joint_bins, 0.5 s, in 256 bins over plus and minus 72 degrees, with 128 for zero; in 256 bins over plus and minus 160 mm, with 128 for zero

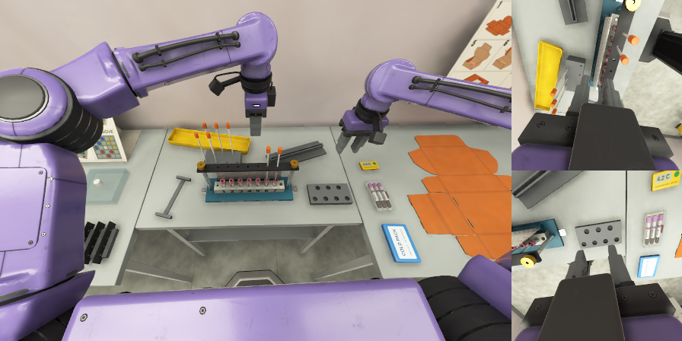R joints 140 57 41 108 -39 -95 66, 477 -297 222, 1 0 -100, 0 -100 0, 37. L joints 116 9 78 75 -28 -109 7, 510 -21 286, 0 1 -100, -100 3 0, 25. Torso joints 806. Base. Head -3 56. Camera 121 -4 649, 56 -3 -83, -5 -100 0

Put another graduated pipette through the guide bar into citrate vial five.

128 128 128 128 128 128 128 100 117 131 127 104 121 125 105 67 127 128 128 128 128 128
